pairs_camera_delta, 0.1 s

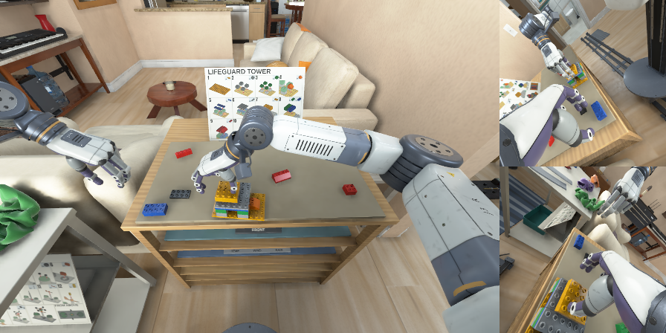R -90 62 519, 0 70 71, -100 -5 6, 71, tips 15 4 124, 24 89 125, 6 90 125, -10 41 64, -22 40 58. L -352 36 470, 0 71 70, -100 0 1, 43, tips 15 -18 124, 24 -76 126, 7 -76 125, -10 -41 66, -21 -40 59. Base. Head 0 45. Camera 521, 0 -71 -71

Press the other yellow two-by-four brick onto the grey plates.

R: position x=-19 y=+1 z=+3 rotation rx=-0.4 ry=+0.0 rz=+0.4 grip=-1 thumb thumb_x=+0 thumb_y=+0 thumb_z=+0 middle middle_x=+0 middle_y=+0 middle_z=+1 ring ring_x=+0 ring_y=+0 ring_z=+1 little little_x=+1 little_y=+0 little_z=+1 | L: position x=+0 y=+0 z=+0 grip=-1 thumb thumb_x=+0 thumb_y=+1 thumb_z=+0 index index_x=+1 index_y=-1 index_z=+0 middle middle_x=+0 middle_y=+0 middle_z=+0 ring ring_x=+0 ring_y=+0 ring_z=-1 little little_x=+0 little_y=+0 little_z=+0 | base forward=+0 left=+0 turn_left=+0.0
